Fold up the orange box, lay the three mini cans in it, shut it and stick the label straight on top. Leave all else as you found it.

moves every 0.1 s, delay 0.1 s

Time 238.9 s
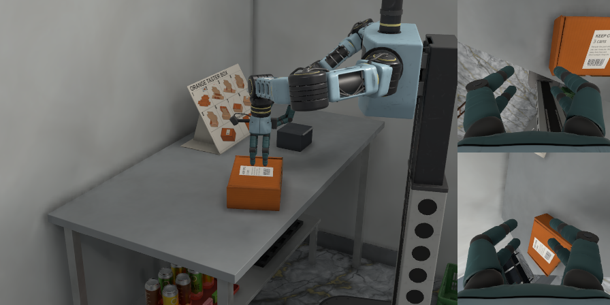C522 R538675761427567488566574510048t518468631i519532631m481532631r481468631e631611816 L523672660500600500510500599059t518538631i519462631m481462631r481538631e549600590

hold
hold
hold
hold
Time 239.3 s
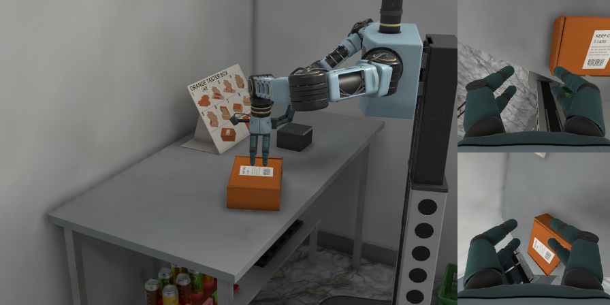C522 R538675761427567488566574510048t518468631i519532631m481532631r481468631e631611816 L523672660500600500510500599059t518538631i519462631m481462631r481538631e549600590

done
